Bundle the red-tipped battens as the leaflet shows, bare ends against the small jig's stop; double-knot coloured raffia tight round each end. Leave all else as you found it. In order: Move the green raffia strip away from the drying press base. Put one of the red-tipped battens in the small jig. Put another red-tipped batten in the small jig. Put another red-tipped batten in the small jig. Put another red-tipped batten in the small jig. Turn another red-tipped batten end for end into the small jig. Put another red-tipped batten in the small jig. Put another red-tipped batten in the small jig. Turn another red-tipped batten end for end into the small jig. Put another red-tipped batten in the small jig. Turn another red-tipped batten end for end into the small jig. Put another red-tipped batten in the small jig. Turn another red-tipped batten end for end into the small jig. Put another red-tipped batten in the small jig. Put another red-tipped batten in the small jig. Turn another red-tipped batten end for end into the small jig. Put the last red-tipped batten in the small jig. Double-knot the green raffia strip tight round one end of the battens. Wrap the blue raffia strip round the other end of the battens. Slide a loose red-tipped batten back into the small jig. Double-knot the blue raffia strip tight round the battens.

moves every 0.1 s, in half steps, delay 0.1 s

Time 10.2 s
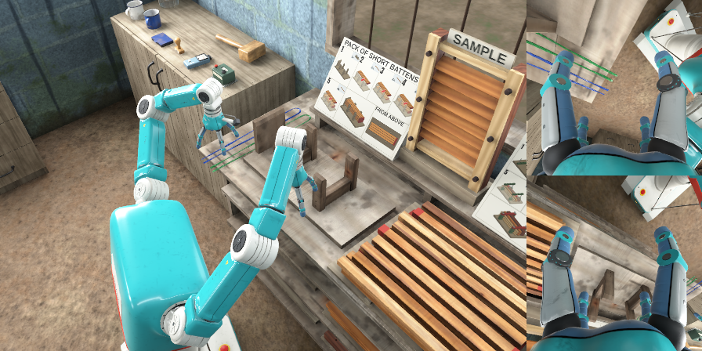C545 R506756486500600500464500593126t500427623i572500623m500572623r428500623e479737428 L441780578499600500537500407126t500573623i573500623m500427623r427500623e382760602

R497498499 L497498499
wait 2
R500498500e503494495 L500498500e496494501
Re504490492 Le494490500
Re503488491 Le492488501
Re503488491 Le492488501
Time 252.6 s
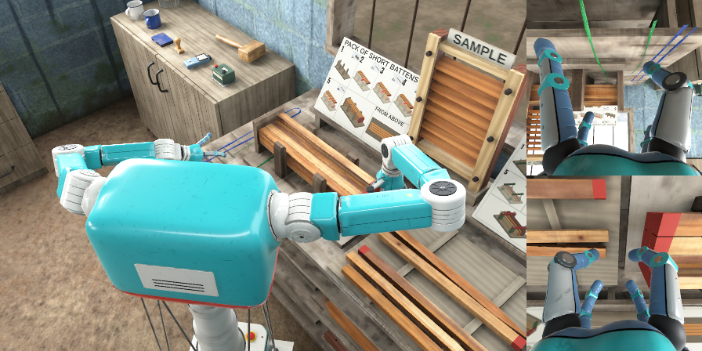C545 R580777495500600501513499599057t500464623i535500623m500535623r465500623e587699427 L435789563561564546421554528100t500557623i590500614m500443623r410500614e334743520

R575528407500502500500
R576528404
R572532399
R568532398
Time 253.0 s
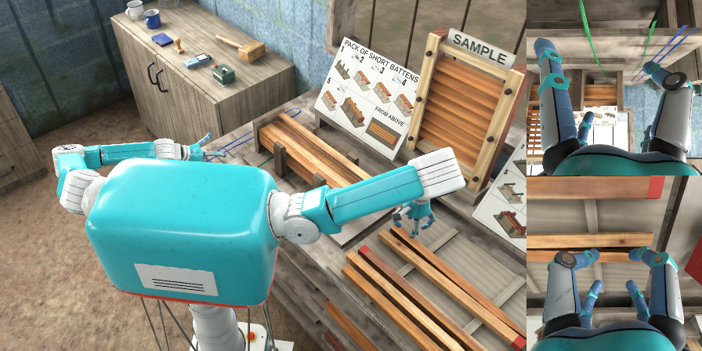C545 R596784474500600500514500599057t500464623i535500623m500535623r465500623e579677428 L435789563561564546421554528100t500557623i590500614m500443623r410500614e334743520

R564534399
R564528399
R568520398
R550510427
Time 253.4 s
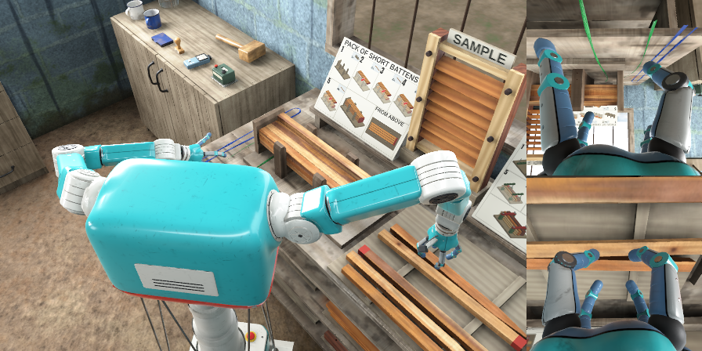C545 R610791452500600500514500599057t500464623i535500623m500535623r465500623e579679425 L435789563561564546421554528100t500557623i590500614m500443623r410500614e334743520

hold
R503498495
hold
R499500498
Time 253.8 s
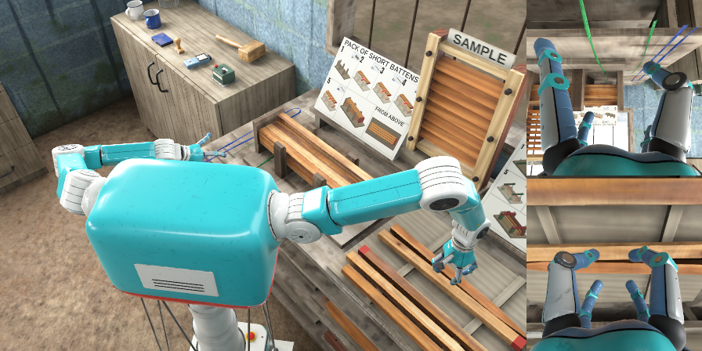C545 R617793443500600500513500599057t500464623i535500623m500535623r465500623e580680423 L435789563561564546421554528100t500557623i590500614m500443623r410500614e334743520

R499528496502498499500
R499568496502496499500
R499564496
R501528497
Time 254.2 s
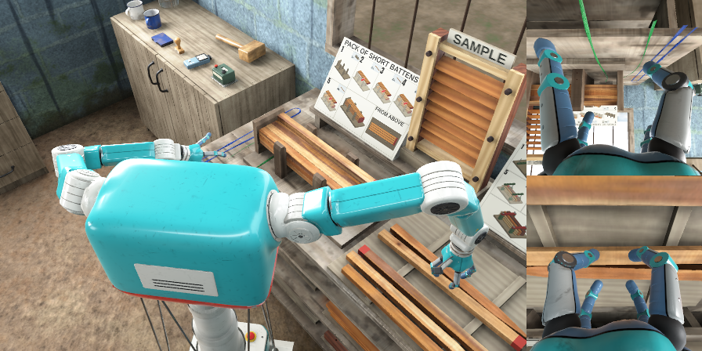C545 R616800442500600501512499599057t500464623i535500623m500535623r465500623e582686423 L435789563561564546421554528100t500557623i590500614m500443623r410500614e334743520

hold
hold
hold
hold
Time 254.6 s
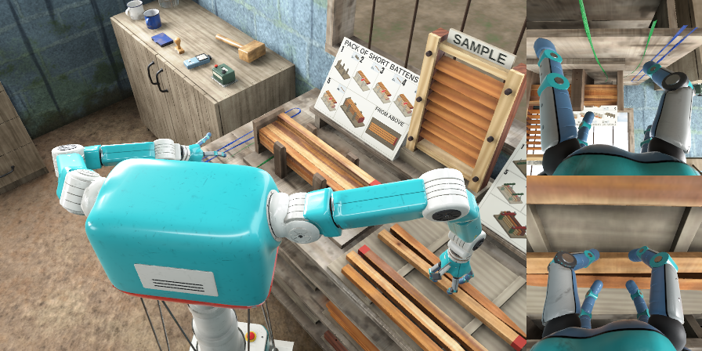C545 R617804442500600501512499599057t500464623i535500623m500535623r465500623e583689423 L435789563561564546421554528100t500557623i590500614m500443623r410500614e334743520

R497504499
R497510497
R497516497
R499516498
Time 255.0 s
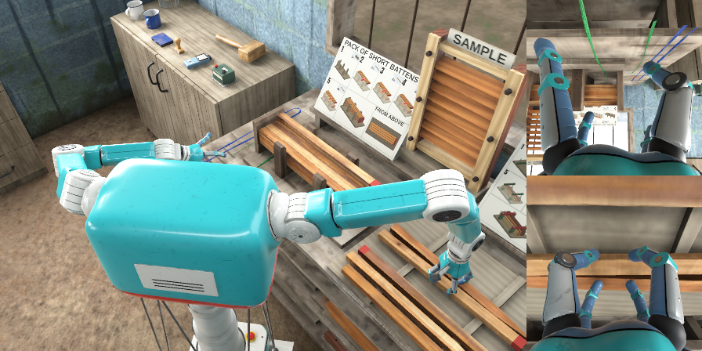C545 R616805442500600501512499599057t500464623i535500623m500535623r465500623e584690422 L435789563561564546421554528100t500557623i590500614m500443623r410500614e334743520

hold
Rm500501501r498500501
hold
Rr498500502
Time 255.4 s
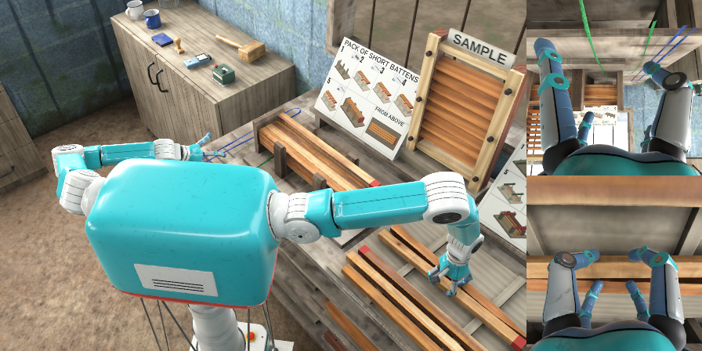C545 R616807442501600501512499599057t500464623i535500623m500534622r466500622e584691422 L435789563561564546421554528100t500557623i590500614m500443623r410500614e334743520

Rr497500502
R497506499
R495506497m500502501
R494506496r496500502
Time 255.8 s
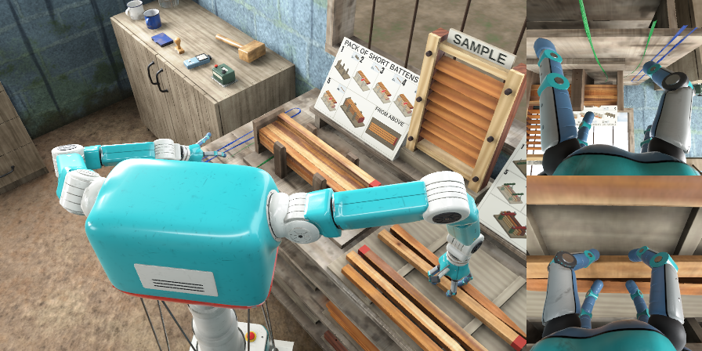C545 R616807442501600501512499599057t500464623i535500623m500534623r466500623e584691422 L435789563561564546421554528100t500557623i590500614m500443623r410500614e334743520

R494508496
R492510494
R491512492m500502501
R491514492
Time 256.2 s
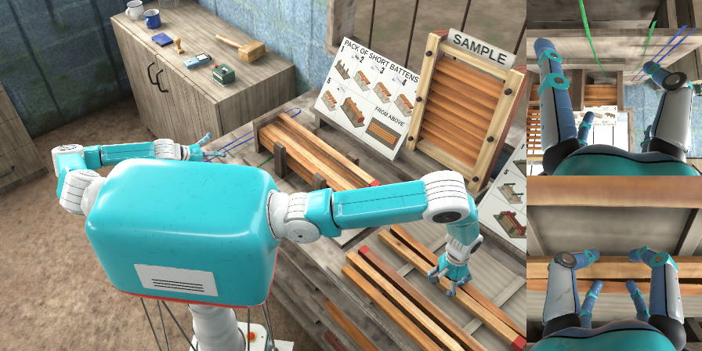C545 R616807442502600501511499599057t500464623i535500623m500535623r465500623e584691422 L435789563561564546421554528100t500557623i590500614m500443623r410500614e334743520

R491516492497500505500r496500501
R491518492
R491520492
R491520492r497500502
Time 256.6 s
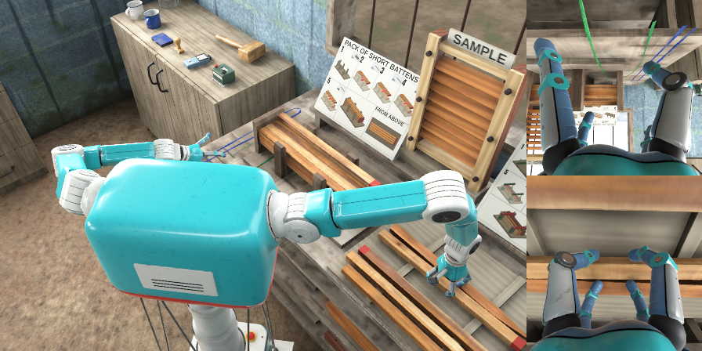C545 R615807441503600501511499599057t500464623i535500623m500535623r465500622e584691422 L435789563561564546421554528100t500557623i590500614m500443623r410500614e334743520

Rr497500503
hold
Rm500503500
hold
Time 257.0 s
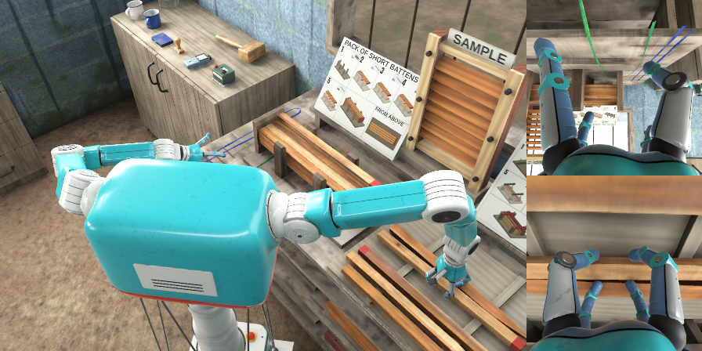C545 R615807441503600501511499599057t500464623i535500623m500534623r464500622e584691422 L435789563561564546421555528100t500557623i590500614m500443623r410500614e334743520

R496518495
R497512497m500504501r497500504
R497506497r496500504
R495506497
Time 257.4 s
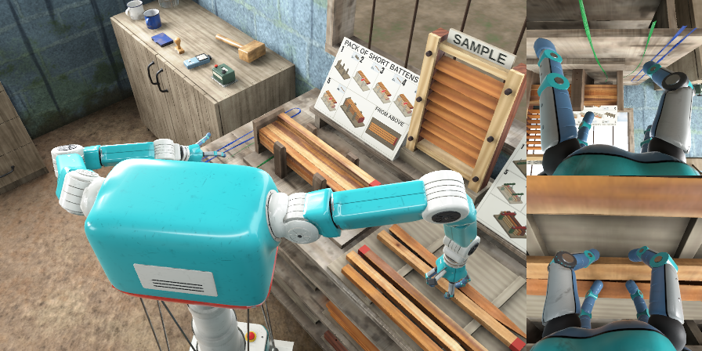C545 R615807440503600501511499599057t500464623i535500623m500534623r466500622e584690422 L435789563561564546421555528100t500557623i590500614m500443623r410500614e334743520

R492506496r493500502
R492506494r493500502
R492506494m500500499
R494500496m500498499r494500501
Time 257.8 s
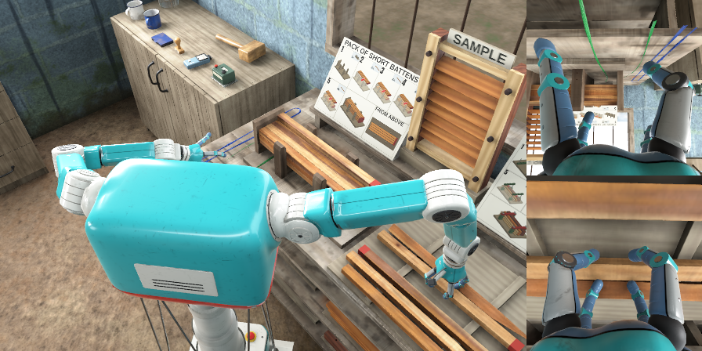C545 R614807440502600501511499599060t500464623i535500623m500538624r466500624e584690422 L435789563561564546421554528100t500557623i590500614m500443623r410500614e334743520

R499492498
R507482502m500497500r496500500
R511476507r501500499
R508484506r504500498
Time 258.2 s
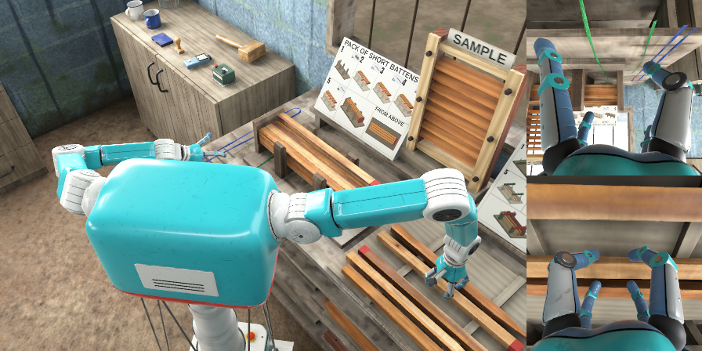C545 R614805440500600500511500599059t500464623i535500623m500536623r460500625e583689422 L435789563561564546421554528100t500557623i590500614m500443623r410500614e334743520

hold
Rr503500499
hold
R498500501
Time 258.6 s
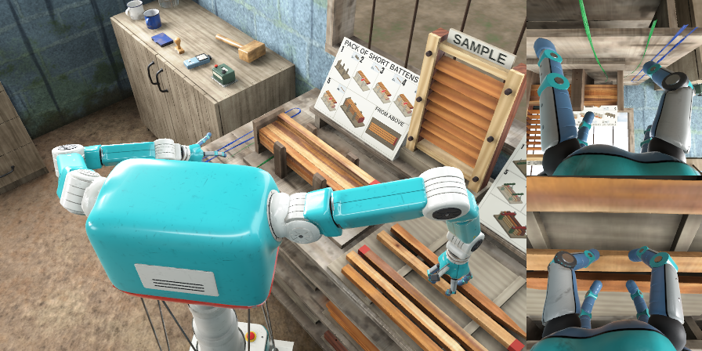C545 R615804441500600500511500599057t500464623i535500623m500535623r464500623e583688423 L435789563561564546421554528100t500557623i590500614m500443623r410500614e334743520

R500510500500502500500
R503522501500504500500
R500520500
R497514499
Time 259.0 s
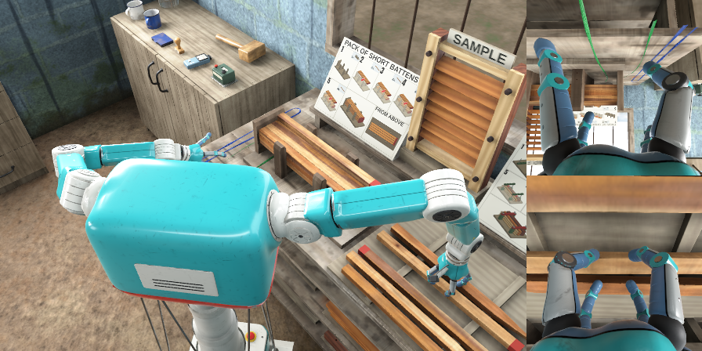C545 R615806441500600500513500599057t500464623i535500623m500535623r465500623e584690422 L435789563561564546421554528100t500557623i590500614m500443623r410500614e334743520

R497510497
R497510497
hold
hold
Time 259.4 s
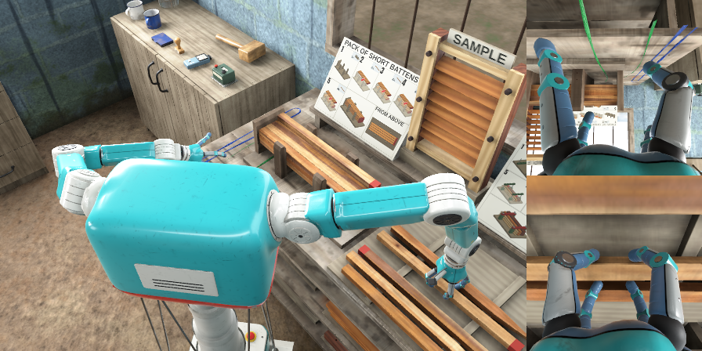C545 R615809441500600500513500599057t500464623i535500623m500535623r465500623e584693422 L435789563561564546421554528100t500557623i590500614m500443623r410500614e334743520

R499498498r499500500
hold
Rt500504500i496500500m500495500r504500500
Rt500512500i489500500m500488500r512500500
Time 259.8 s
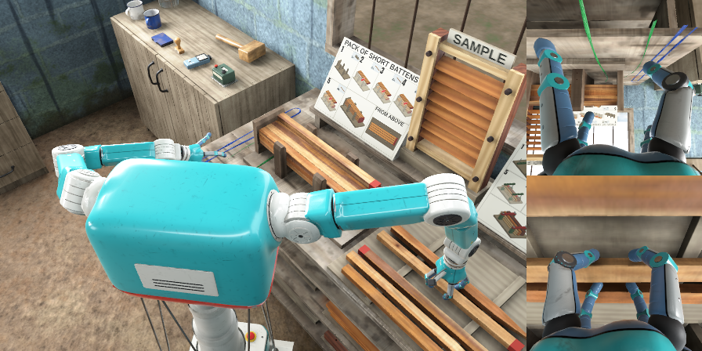C545 R614810441500600500513500599057t500464623i535500623m500535623r465500623e584693422 L435789563561564546421554528100t500557623i590500614m500443623r410500614e334743520

Rt500512500i489500500m500488500r512500500
Rt500502500i499500500m500498499r501500499
Rt500501498i495500498m500494497r505500497
Rt500507496i488500495m500486494r513500494
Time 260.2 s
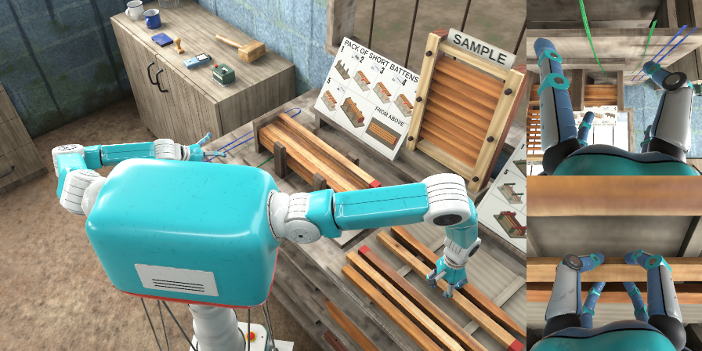C545 R615810441500600500513500599044t500472624i528500624m500529624r471500624e584693422 L435789563561564546421554528100t500557623i590500614m500443623r410500614e334743520

Rt500511495i483500493m500482492r518500493
Rm500483493r516500494
hold
hold
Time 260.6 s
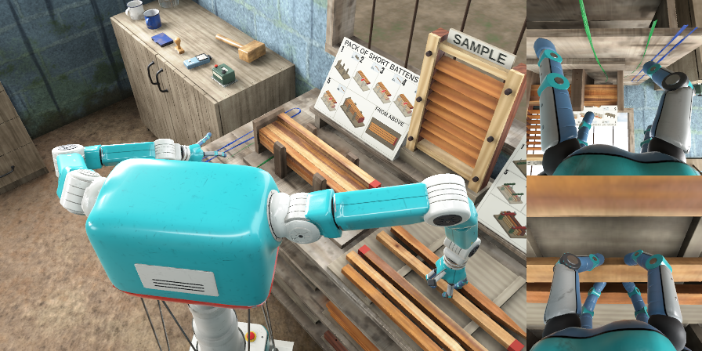C545 R614810441500600500513500599041t500472622i527500622m500527622r473500622e584693422 L435789563561564546421554528100t500557623i590500614m500443623r410500614e334743520

hold
hold
hold
hold
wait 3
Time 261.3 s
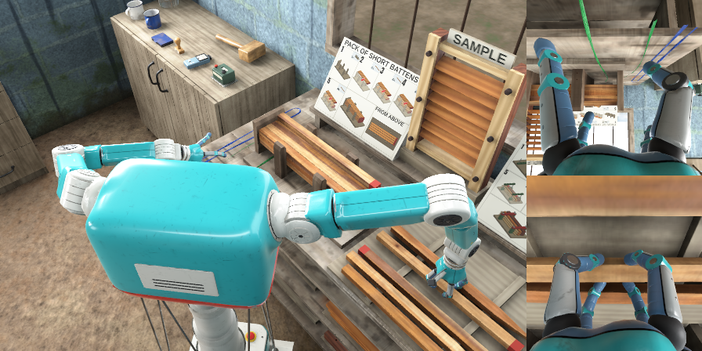C545 R615810441500600500513500599041t500473622i527500622m500527622r473500622e584693422 L435789563561564546421554528100t500557623i590500614m500443623r410500614e334743520

hold
R500486500
R500474500e494484489
R500460500
R496444501
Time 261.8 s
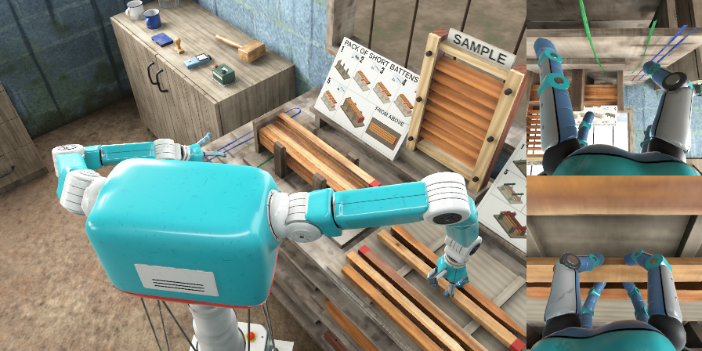C545 R615808440500600500513500599041t500473622i527500622m500527622r473500622e584691422 L435789563561564546421554528100t500557623i590500614m500443623r410500614e334743520

R489426504
R481422512
R467420527
R457416541
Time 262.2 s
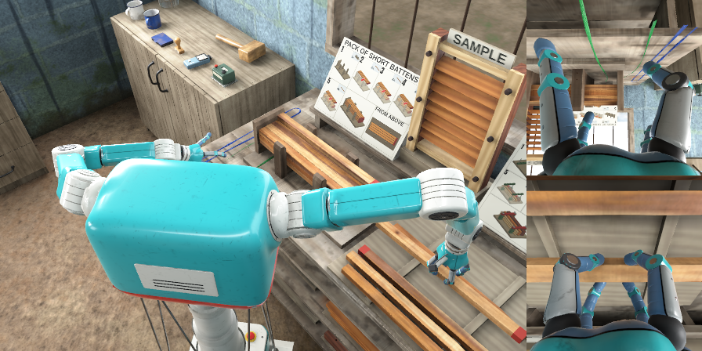C545 R612793443500600500514500599041t500473622i527500622m500527622r473500622e579682417 L435789563561564546421554528100t500557623i590500614m500443623r410500614e334743520

R463412554i485499493m500485494r514499494
R473414567i485499493r514499494
R468434582i485499493r514499494
R454458591i485499494r514499495
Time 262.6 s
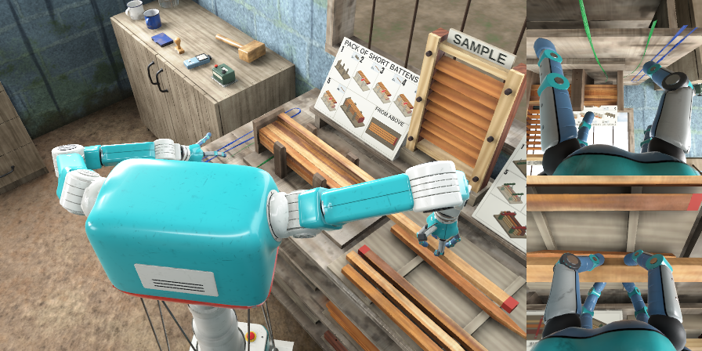C545 R604775456500600500514500599041t500473622i527500622m500527622r473500622e573672413 L435789563561564546421554528100t500557623i590500614m500443623r410500614e334743520

R439476591i485499494r514499495
R431486592i485499494r514499495
R428490590i485498494r514498495
R426492589i485498494r514498495
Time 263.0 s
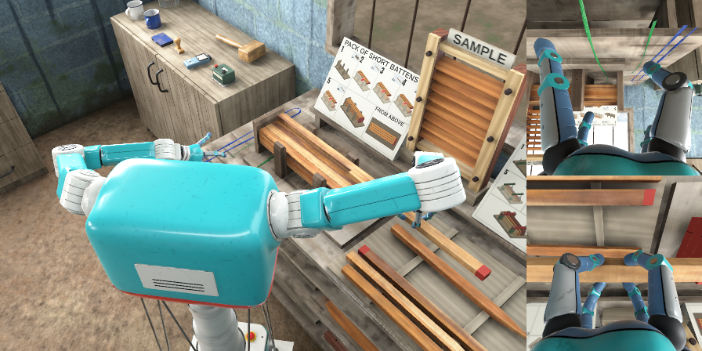C545 R591771477500600500513500599041t500473622i527500622m500527622r473500622e576675418 L435789563561564546421554528100t500557623i590500614m500443623r410500614e334743520

R426494589i485498494r514498494
R428494590i485498494r514498494
R428494590500500500500i485498494r514498495
R426496589i485498494r514498495
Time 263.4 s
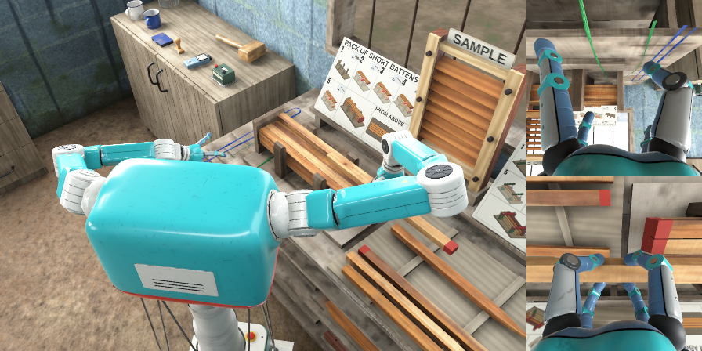C545 R577770494500600500514500599041t500473622i527500622m500527622r473500622e584689427 L435789563561564546421554528100t500557623i590500614m500443623r410500614e334743520

R426496589i485498494r514498495
R426494589i485498494r514498495
R426494589i485498494r514498495e483564611
R426496589i485498494m501485494r514498495e472552608
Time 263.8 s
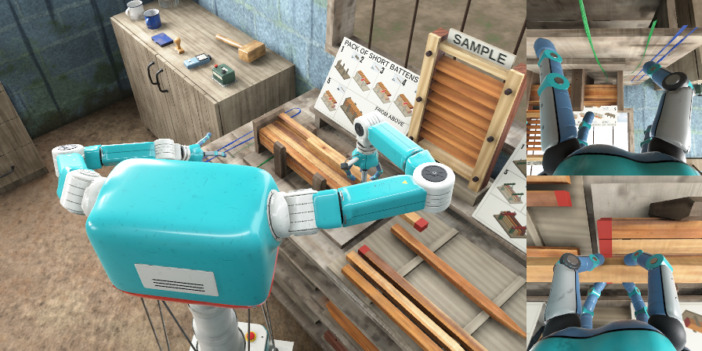C545 R560770517500600500514500599041t500473622i527500622m500527622r473500622e587710447 L435789563561564546421554528100t500557623i590500614m500443623r410500614e334743520

R426496589502498499500i485498494m501485494r514498495e461544607
R426496589i485498494m501485494r514498495e453530603
R427496587i485498494m501485494r514498495e446524599
R430496583i485498494m501485494r514498495
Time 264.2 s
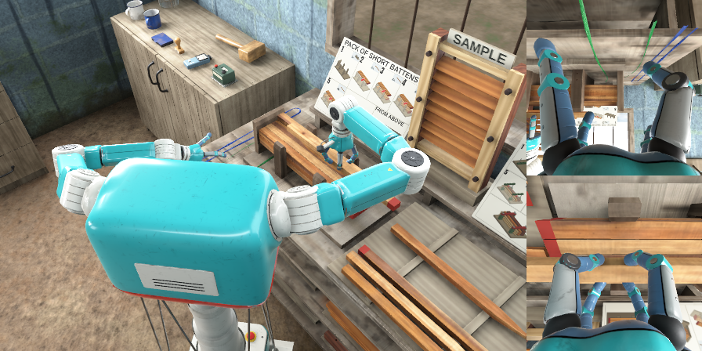C545 R546770535500600500513500599041t500473622i527500622m500527622r473500622e580719471 L435789563561564546421554528100t500557623i590500614m500443623r410500614e334743520

R439504572i485498494m501485494r514498495
R451512558i485498494m501485494r514498495
R465516541i485498494m501485494r514498495
R477514526i485498494m501485494r514498495
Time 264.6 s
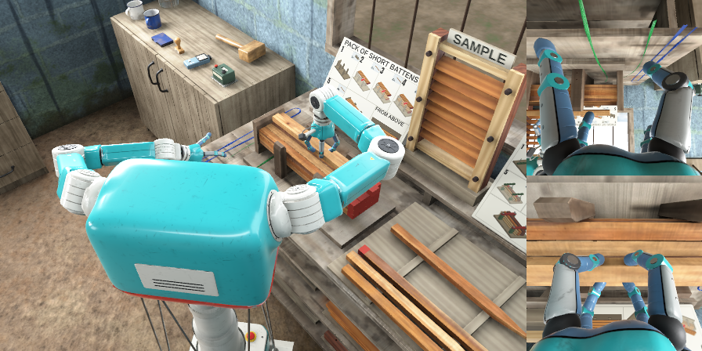C545 R533772552500600500513500599041t500473622i527500622m500527622r473500622e567723488 L435789563561564546421554528100t500557623i590500614m500443623r410500614e334743520

R489506510i485498494m501485494r514498495
R496500501i485498494m501485494r514497495
R499496498i485497494m501485494r514497495
Ri485497494m501485494r514497495
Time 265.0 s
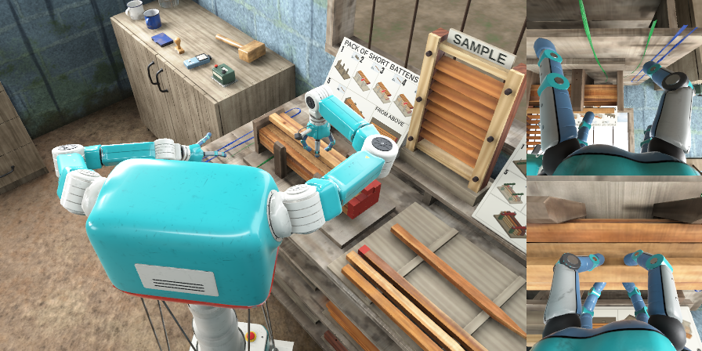C545 R530774555500600500513500599041t500473622i527500622m500527622r473500622e564725492 L435789563561564546421554528100t500557623i590500614m500443623r410500614e334743520

Ri485497494m501485494r514497495
Ri485497494m501485494r514497495
R496506501i485497494m501485494r514497495
R490524507i485497494m501485494r514497495
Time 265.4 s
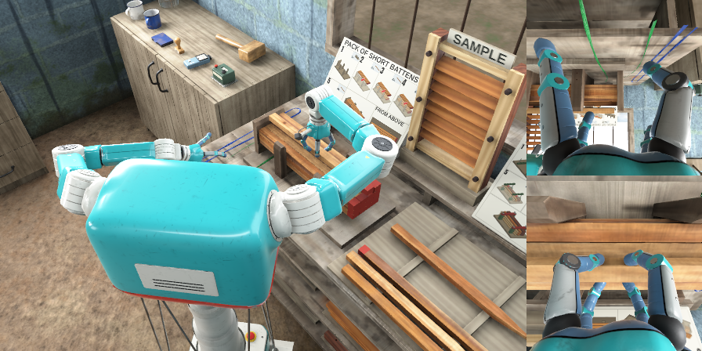C545 R530774556500600500513500599041t500473622i527500622m500527622r473500622e564725492 L435789563561564546421554528100t500557623i590500614m500443623r410500614e334743520

R487532511i485497494m501485494r514497495
R490526509i485497494m501485494r514497495
R495516504i485497494m501485494r514497495
R496506501i485497494m501485494r515497494
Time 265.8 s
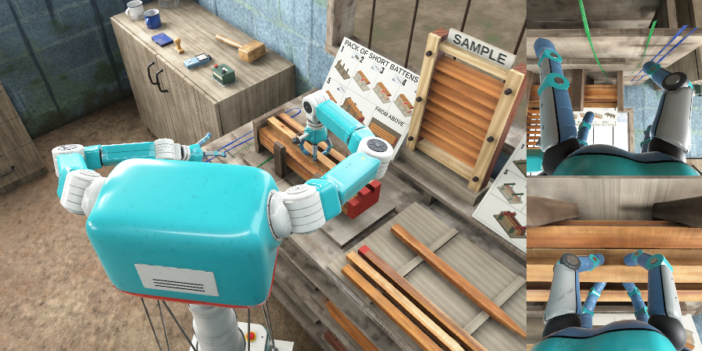C545 R528781558500600500513500599041t500473622i527500621m500527622r473500622e561728493 L435789563561564546421554528100t500557623i590500614m500443623r410500614e334743520

R496504501i485497494m501485494r514497494
Ri485497494m501485494r514497494
Ri485497494r514497495
Rt500510496i485497494r514497495
